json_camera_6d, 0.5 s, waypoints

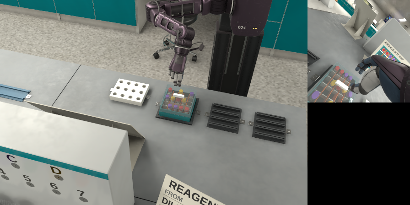R 112 -94 1457, 0 73 69, -33 65 -69, 34, tips 13 16 104, 20 63 105, 5 63 105, -8 33 56, -18 33 50. Base. Camera 1158, -1 -70 -72
{"arm": {"position": [0.112, -0.094, 1.457], "rotation": [0.944, 0.225, -0.241, -0.330, 0.647, -0.688], "gripper": 0.034, "thumb": [0.013, 0.016, 0.104], "index": [0.020, 0.063, 0.105], "middle": [0.005, 0.063, 0.105], "ring": [-0.008, 0.033, 0.056], "little": [-0.018, 0.033, 0.050]}, "base": [0.000, 0.000, 0.000]}

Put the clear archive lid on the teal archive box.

{"arm": {"position": [0.113, -0.098, 1.452], "rotation": [0.944, 0.226, -0.240, -0.329, 0.649, -0.686], "gripper": 0.034, "thumb": [0.013, 0.016, 0.104], "index": [0.020, 0.064, 0.105], "middle": [0.005, 0.063, 0.105], "ring": [-0.008, 0.033, 0.056], "little": [-0.018, 0.033, 0.049]}, "base": [0.000, 0.000, 0.000]}
